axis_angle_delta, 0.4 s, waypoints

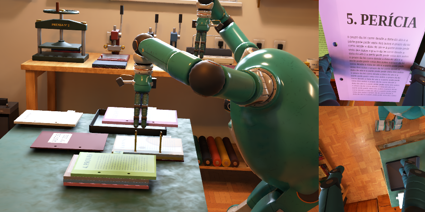R 308 -226 280, 0 0 -100, 0 100 0, 126, tips 0 -75 146, 12 74 147, -12 74 147. L 415 336 130, 1 0 -100, 22 -98 0, 126, tips 0 90 135, 12 -89 136, -12 -89 136. Base. Camera 69 1699 538, 20 -95 -25, -97 -22 5

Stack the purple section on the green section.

right position: 0.0 0.0 0.0
left position: 2.3 9.8 0.1; rotation: 0.51 -0.08 0.86 0.8; thumb: 0.0 -3.1 1.1; index: 0.0 2.5 1.0; middle: 0.0 2.5 1.0
base: 0.0 0.0 0.0
